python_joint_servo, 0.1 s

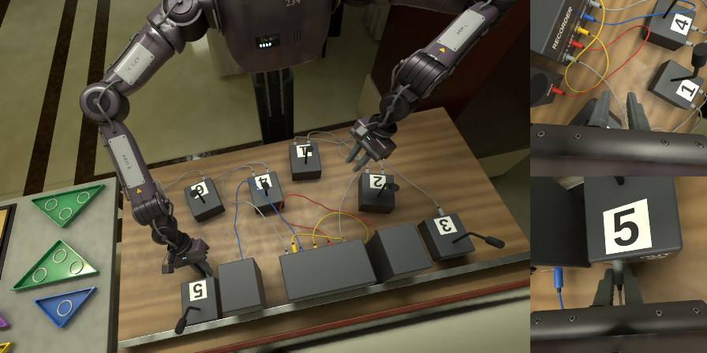R joints 63 57 -101 70 -21 8 110, 591 -357 38, 48 29 -83, -1 -94 -34, 13. L joints 82 62 -87 121 -65 0 76, 429 136 239, 13 -39 -91, -95 -31 -1, 22. Torso joints 828. Base. Camera 803 -124 976, -47 1 -88, 19 98 -9
right.servo_j([1.097, 1.001, -1.758, 1.213, -0.364, 0.146, 1.921])
right.gripper.move(0.013)
left.servo_j([1.427, 1.076, -1.513, 2.108, -1.136, 0.001, 1.322])
left.gripper.move(0.022)
torso.move(0.828)
base.move(0.000, 0.000, 0.000)

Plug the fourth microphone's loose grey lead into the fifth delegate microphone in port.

right.servo_j([1.086, 1.019, -1.748, 1.243, -0.342, 0.123, 1.922])
right.gripper.move(0.023)
left.servo_j([1.428, 1.076, -1.513, 2.109, -1.136, 0.001, 1.323])
base.move(0.000, 0.000, 0.002)
